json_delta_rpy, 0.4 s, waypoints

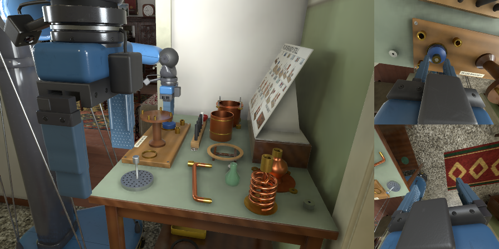R 478 -541 1043, 0 0 -100, 0 -100 0, 94. L 368 166 859, 0 0 -100, -1 -100 0, 37. Base. Camera 613 -764 1176, -17 92 -35, 98 19 2

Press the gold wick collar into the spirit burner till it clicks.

{"right": {"position": {"x": -0.1, "y": 0.0, "z": -0.4}}, "left": {"position": {"x": 0.2, "y": -0.2, "z": -14.0}, "rotation": {"roll": -0.1, "pitch": 0.1, "yaw": 0.0}}, "base": {"forward": 0.1, "left": 0.0, "turn_left": 0.0}}
